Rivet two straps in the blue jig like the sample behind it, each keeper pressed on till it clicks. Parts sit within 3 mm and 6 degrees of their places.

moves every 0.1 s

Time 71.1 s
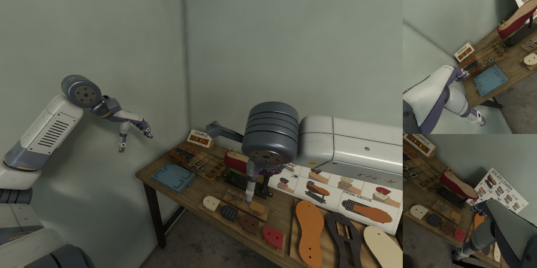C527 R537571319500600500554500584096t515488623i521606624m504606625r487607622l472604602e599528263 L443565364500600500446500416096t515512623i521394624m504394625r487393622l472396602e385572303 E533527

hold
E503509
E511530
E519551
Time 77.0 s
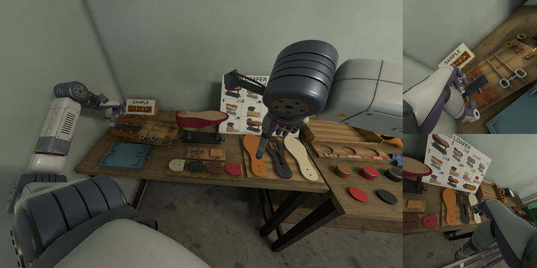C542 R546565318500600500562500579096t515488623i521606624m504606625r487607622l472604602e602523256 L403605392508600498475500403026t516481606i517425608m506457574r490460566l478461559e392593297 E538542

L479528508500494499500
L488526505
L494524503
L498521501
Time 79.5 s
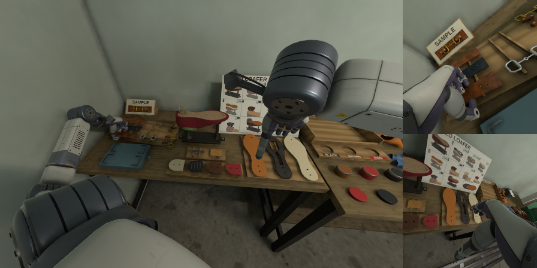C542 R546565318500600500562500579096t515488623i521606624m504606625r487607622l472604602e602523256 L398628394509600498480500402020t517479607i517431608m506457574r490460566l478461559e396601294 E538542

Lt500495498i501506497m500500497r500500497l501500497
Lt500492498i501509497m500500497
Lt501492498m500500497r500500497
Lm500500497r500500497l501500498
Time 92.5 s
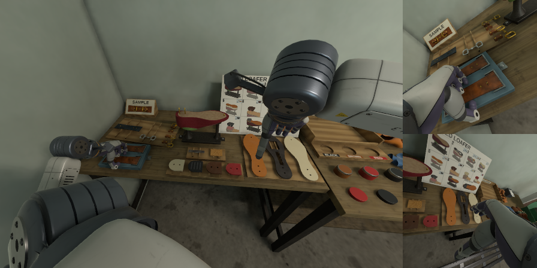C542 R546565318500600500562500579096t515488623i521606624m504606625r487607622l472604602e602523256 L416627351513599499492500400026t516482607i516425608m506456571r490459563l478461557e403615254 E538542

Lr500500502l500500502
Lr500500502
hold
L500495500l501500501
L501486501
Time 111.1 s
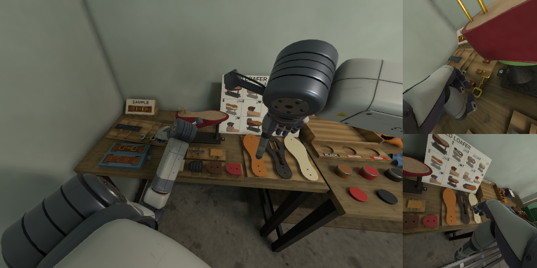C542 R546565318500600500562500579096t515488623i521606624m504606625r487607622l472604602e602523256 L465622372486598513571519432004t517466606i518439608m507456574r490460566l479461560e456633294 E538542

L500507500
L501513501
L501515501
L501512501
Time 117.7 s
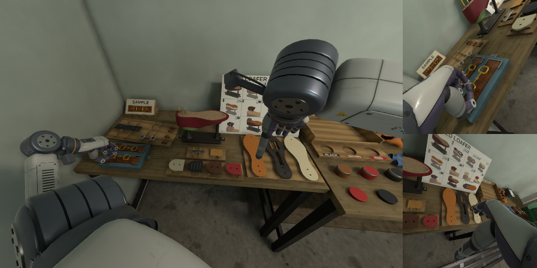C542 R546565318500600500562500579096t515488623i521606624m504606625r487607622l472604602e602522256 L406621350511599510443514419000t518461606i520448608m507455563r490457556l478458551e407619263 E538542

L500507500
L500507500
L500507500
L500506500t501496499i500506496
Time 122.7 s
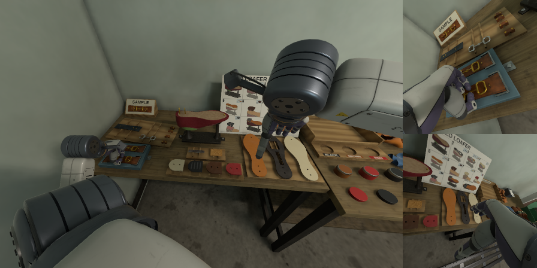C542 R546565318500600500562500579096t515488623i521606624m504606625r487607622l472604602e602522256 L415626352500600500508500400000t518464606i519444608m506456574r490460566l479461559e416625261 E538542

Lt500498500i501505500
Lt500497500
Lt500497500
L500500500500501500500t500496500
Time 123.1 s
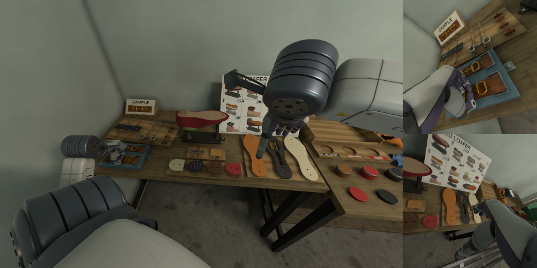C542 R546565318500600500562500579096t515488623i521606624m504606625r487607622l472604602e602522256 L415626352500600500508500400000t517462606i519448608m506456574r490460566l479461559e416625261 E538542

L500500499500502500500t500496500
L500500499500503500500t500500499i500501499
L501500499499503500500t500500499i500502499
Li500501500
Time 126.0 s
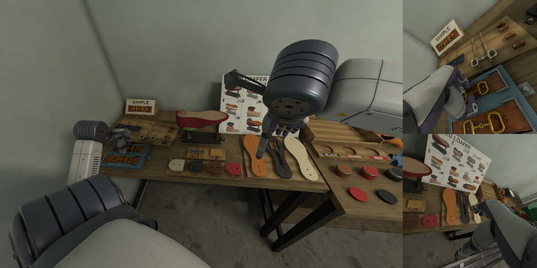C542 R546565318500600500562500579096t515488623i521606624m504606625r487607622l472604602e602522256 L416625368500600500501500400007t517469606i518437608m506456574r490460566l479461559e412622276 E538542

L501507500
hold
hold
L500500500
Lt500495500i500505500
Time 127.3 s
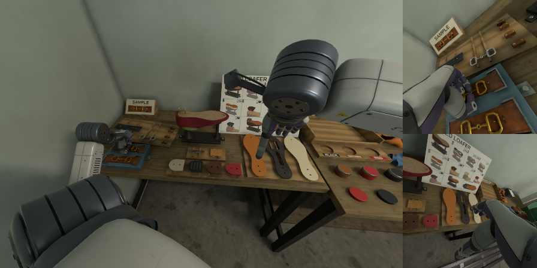C542 R546565318500600500562500579096t515488623i521606624m504606625r487607622l472604602e602522256 L416626368500600500502500400000t517465606i519447607m506456573r490460566l479461559e413622275 E538542

Li500501499
Lt500498500m500500497r500500497l500500497
Lt500496501i500501501m500500503r500500502l500501502
L500500501i500501501
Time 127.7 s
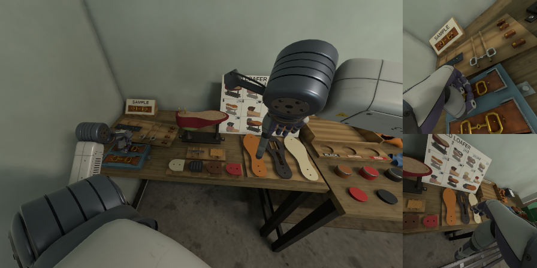C542 R546565318500600500562500579096t515488623i521606624m504606625r487607622l472604602e602522256 L416626368500600500502500400000t517462606i519448607m506457572r490460564l478461558e413622275 E538542

L500500502500498500500t500496501
Lt500507501i499490500
hold
Lt501508500i499491500
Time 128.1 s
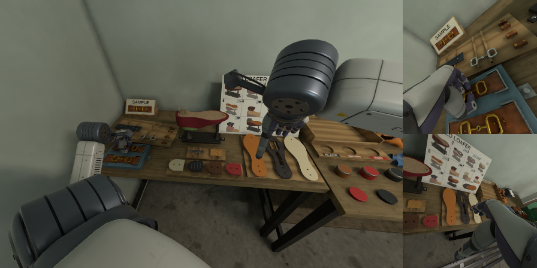C542 R546565318500600500562500579096t515488623i521606624m504606625r487607622l472604602e602522256 L416626368500600500503500400003t517466607i518439608m506456574r490460566l478461559e413623275 E538542

L500500500t500503499i499497500
hold
hold
L501492500
L504483501t500503500i500497500
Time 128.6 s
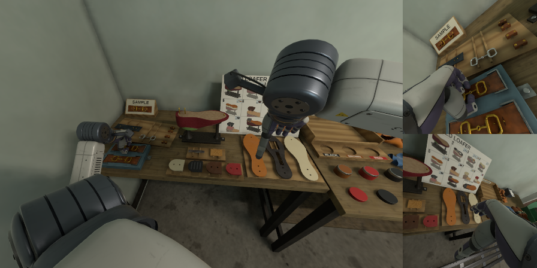C542 R546565318500600500562500579096t515488623i521606624m504606625r487607622l472604602e602523256 L416625368500600500503500400006t517468606i518438608m506456574r490460566l478461559e413622276 E538542

L517480505501502499500
L531484509503504499500
L544491513504506499500
L550496515505507500500
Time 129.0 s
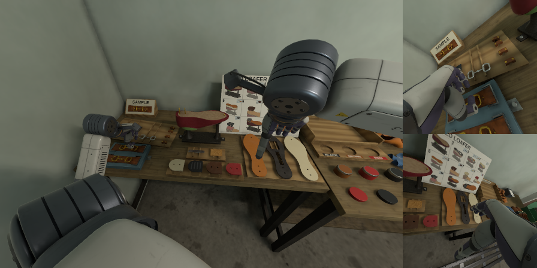C542 R546565318500600500562500579096t515488623i521606624m504606625r487607622l472604602e602522256 L428619372501600504499504400010t517471606i518435608m506456574r490460566l478461559e413622282 E538542

L552499515505508500500
L551500514505507499500
L548500514505507499500
L543502512504506499500
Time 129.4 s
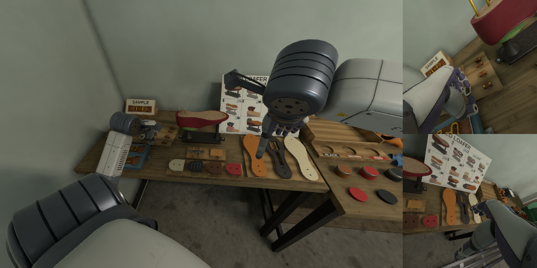C542 R546565318500600500562500578096t515488623i521606624m504606625r487607622l472604602e602522256 L449618378502599511488511401010t517471606i518435608m506456574r490460566l478461559e418623289 E538542

L530506509503504499500
L516510505502503499500
L506508502
hold
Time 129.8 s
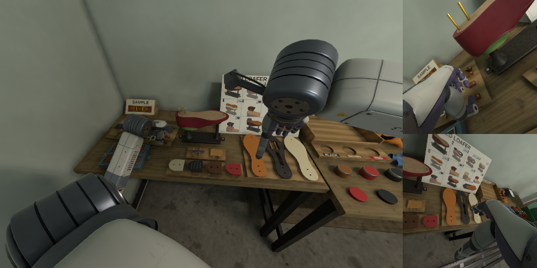C542 R546565318500600500562500579096t515488623i521606624m504606625r487607622l472604602e602522256 L457621380503599513484514402010t517471606i518435608m506456574r490460566l478461559e421624290 E538542

hold
hold
L499506499
L499513499
L499515499
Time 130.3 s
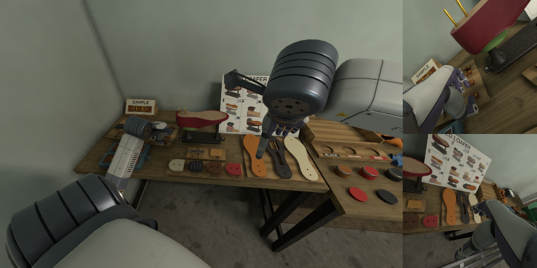C542 R546565318500600500562500579096t515488623i521606624m504606625r487607622l472604602e602522256 L457624380503599514484514402010t517471606i518435608m506456574r490460566l478461559e421625288 E538542

L500512499
L500510499
L500509500
L500506500
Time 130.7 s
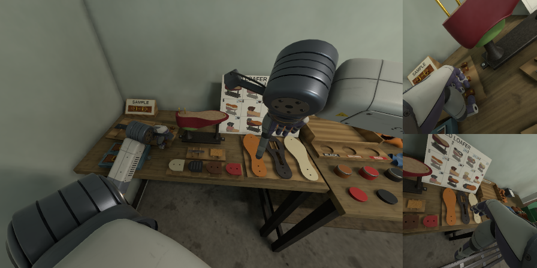C542 R546565318500600500562500579096t515488623i521606624m504606625r487607622l472604602e602523256 L457628380503599514484514402010t517471606i518435608m506456574r490460566l478461559e422626285 E538542

hold
L500501500
Lt500495500i500505500
hold
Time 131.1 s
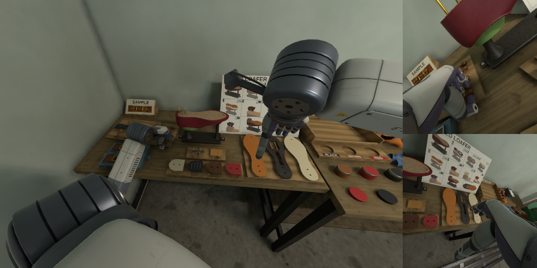C542 R546565318500600500562500578096t515488623i521606624m504606625r487607622l472604602e602522256 L457629380503599514484514402007t517469606i518437608m506456574r490460566l478461559e422626285 E538542

Li500505500
Li501505500
Lt500499500i501505500
Lt500503500i500501500
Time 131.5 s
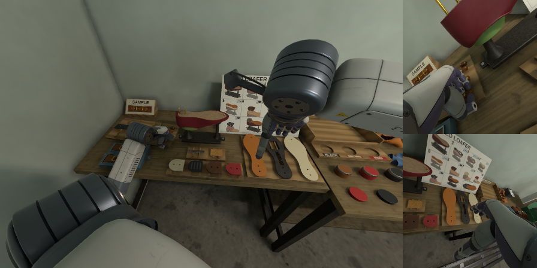C542 R546565318500600500562500579096t515488623i521606624m504606625r487607622l472604602e602523256 L457629380503599514484514402003t517467607i519442609m506456574r490460566l478461559e422626285 E538542

Lt500500499i500502498m500500498r500500499l501499499
Lt501497498i501503497m500500497r500500497l501499497
Li501503498m500500497
Lt501495498i501504499m500500497r500500497l501500497
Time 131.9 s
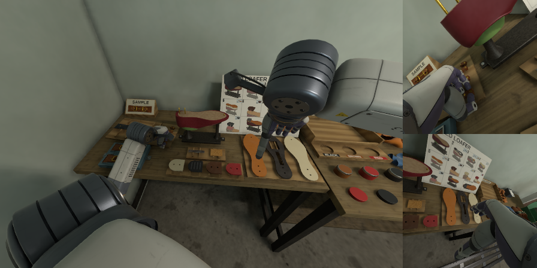C542 R546565318500600500562500579096t515488623i521606624m504606625r487607622l472604602e602522256 L457629380503599514484514402002t518466606i519442607m506456571r490460563l479460557e422626285 E538542

Li500504499m500500497r500500497l501500498
Lm500500497l500500498
Lm500500497r500500497l500500498
Lm500500497l500500498
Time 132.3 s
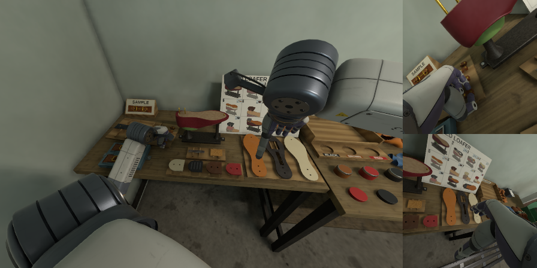C542 R546565318500600500562500579096t515488623i521606624m504606625r487607622l472604602e602522256 L457629380503599514484514402002t518466606i518443608m506456568r490460560l479460554e422626285 E538542

L500495500t500496498m500500497r500499497l500499498
L500486500
L493477497m500500497l500499498
L480473491500498500500m500499498r500499498
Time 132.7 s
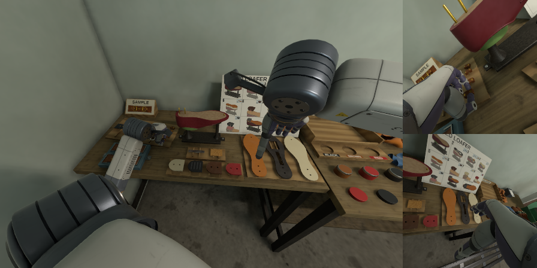C542 R546565318500600500562500579096t515488623i521606624m504606625r487607622l472604602e602522256 L455622379503599514484514402002t518466606i518443608m506456564r490459558l478459552e421625287 E538542

L465478485500497500500
L454489480499496500500
L451497478499495500500m500499499r499498499l500499500
L452500479499495500500
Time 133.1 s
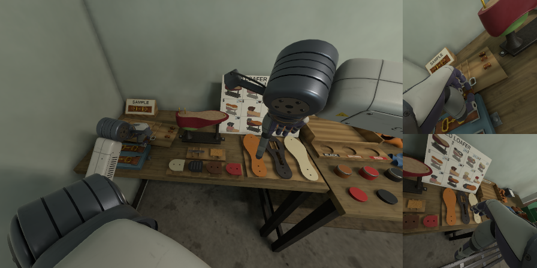C542 R546565318500600500562500579096t515488623i521606624m504606625r487607622l472604602e602523256 L437618371503599513490513401002t518466606i518443608m506455563r490458556l478459551e415624280 E538542

L462503483500496501500
L476508490
L489509495500499500500
L496506499499499500500
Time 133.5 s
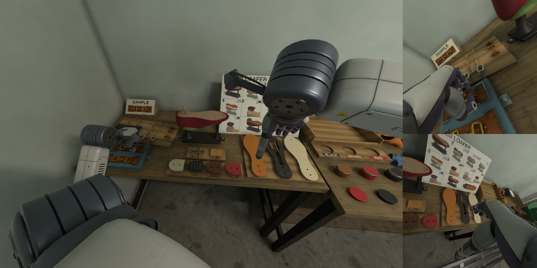C542 R546565318500600500562500578096t515488623i521606624m504606625r487607622l472604602e602523256 L428621367502599513493513401002t518466606i518443608m506454562r490457556l478458551e414624271 E538542

hold
hold
hold
L500503500500499501500
L501506500
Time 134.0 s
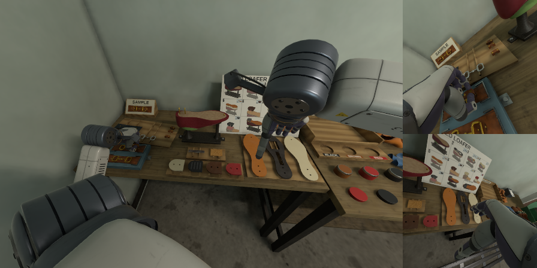C542 R546565318500600500562500578096t515488623i521606624m504606625r487607622l472604602e602523256 L428621367501599513494513401002t518466606i518443608m506454562r490457556l478458551e414624271 E538542

L501507499500499501500
L500506499
L500505500
L500505500t500497499
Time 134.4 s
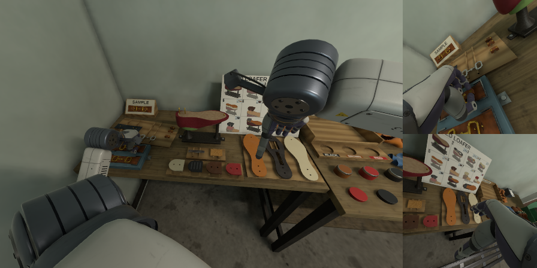C542 R546565318500600500562500579096t515488623i521606624m504606625r487607622l472604602e602523256 L428624367500599513495513401002t518466606i518443608m506454562r490457556l478458551e415625270 E538542

Lt500499500i500501500
L500501500t500501500i500499500
Lt500504501i499497500
Lt500505500i499496499
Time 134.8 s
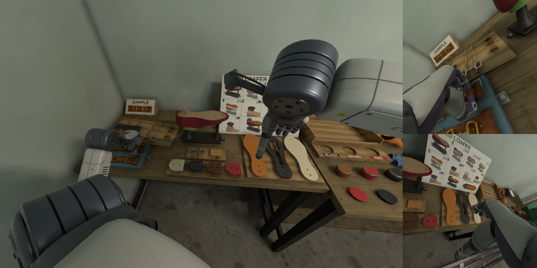C542 R546565318500600500562500579096t515488623i521606624m504606625r487607622l472604602e602522256 L428625367500599513495513401005t518467606i518441608m506454562r490457556l478458551e416625269 E538542

hold
Lt500501499i500497500m500501504r500501502l500501501
Lt500499500i500498500m500502507r500502506l501502505
Lt500499500m500502507r500501505l500501504
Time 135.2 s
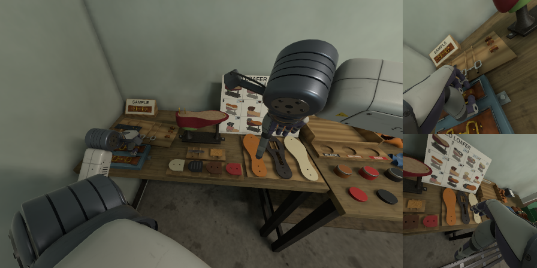C542 R546565318500600500562500579096t515488623i521606624m504606625r487607622l472604602e602522256 L428625367500599513495513401009t518471606i518437608m506456566r490458558l478459553e416625269 E538542

Lm500501507r500501503l501502504
Lm500500505r500502503l501502503
Lr500502504l501501503
hold
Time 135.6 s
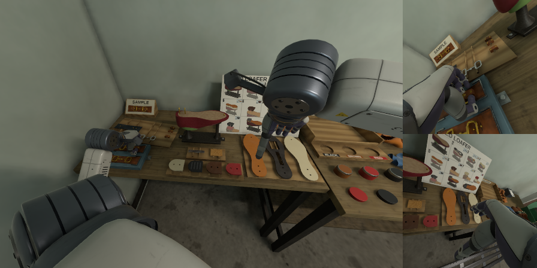C542 R546565318500600500562500579096t515488623i521606624m504606625r487607622l472604602e602522256 L428625367500599513495513401009t518470606i518436607m506457573r490461563l479462558e416625269 E538542

Lm500500501
L500498500r500499501l500500501
L500495500r500499501l500500501
L500492500
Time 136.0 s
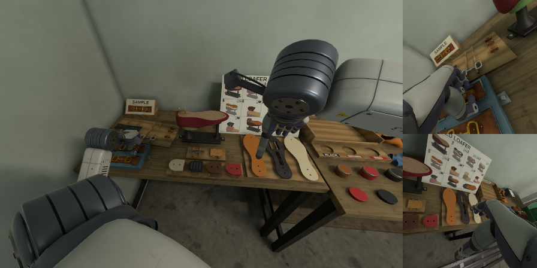C542 R546565318500600500562500579096t515488623i521606624m504606625r487607622l472604602e602522256 L428624367500599513494513401009t518470606i518436607m506457574r490460565l479461559e415625270 E538542

L500492500
L499494500499500500500t500495500i500505500
L498497500497500500500
L498499500496500500500
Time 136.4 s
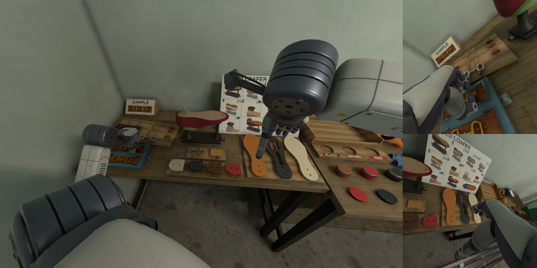C542 R546565318500600500562500579096t515488623i521606624m504606625r487607622l472604602e602523256 L428621367500599511494511401004t518467606i518440608m506457574r490460566l478461559e414624272 E538542

L498500500496500500500t500498500i501505500
L499501501496500500500
L498501501495500500500t500503500i501505500
L498500500495500500500i500505500
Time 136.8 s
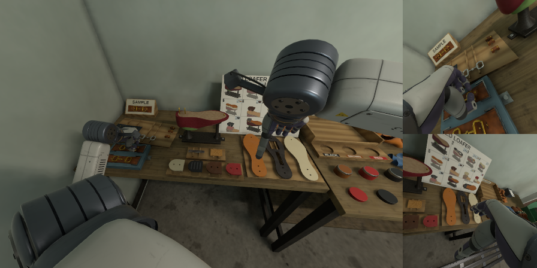C542 R546565318500600500562500579096t515488623i521606624m504606625r487607622l472604602e602522256 L427621367500600505494505400000t518465606i519445608m506457574r490460566l478461559e412622275 E538542

L498500500495499500500t500502500i500502500
L499501500t501492497i501505497m500500499r500500499l500500499
L499505500t500496500i500502500m499500500r500500501l501500500
L499508500t500496500
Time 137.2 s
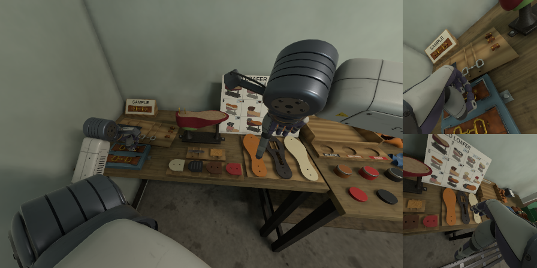C542 R546565318500600500562500579096t515488623i521606624m504606625r487607622l472604602e602522256 L426622367500600500495500400000t518463605i520449606m506457574r490460565l478461559e411621277 E538542

L500509500t499498501m500500501r500500501
L500508500t500496500
L500511499499500500500
L499514500t500496501
